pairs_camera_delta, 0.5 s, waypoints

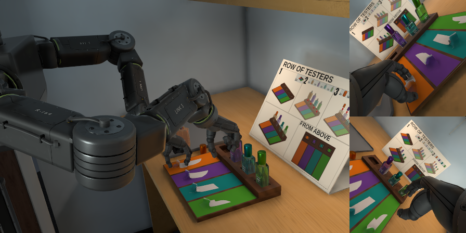R 125 86 895, 12 91 39, 87 -28 41, 39, tips 13 13 104, 20 65 106, 5 65 105, -8 34 55, -18 33 50. L 11 150 1126, 12 91 39, -97 18 -13, 39, tips 12 -14 105, 20 -65 105, 5 -65 105, -8 -34 55, -18 -33 48. Base. Camera 604, -12 -91 -39

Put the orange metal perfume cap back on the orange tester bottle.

R: grip=+1 thumb thumb_x=+0 thumb_y=+0 thumb_z=+0 index index_x=+0 index_y=+0 index_z=+0 middle middle_x=+0 middle_y=+0 middle_z=+0 ring ring_x=+0 ring_y=+0 ring_z=+0 little little_x=+0 little_y=+0 little_z=+0 | L: position x=-7 y=-23 z=-11 grip=-1 thumb thumb_x=+0 thumb_y=+0 thumb_z=+0 index index_x=+0 index_y=+0 index_z=+0 middle middle_x=+0 middle_y=+0 middle_z=+0 ring ring_x=+0 ring_y=+0 ring_z=+0 little little_x=+1 little_y=+0 little_z=+1 | base forward=+0 left=+0 turn_left=+0.0
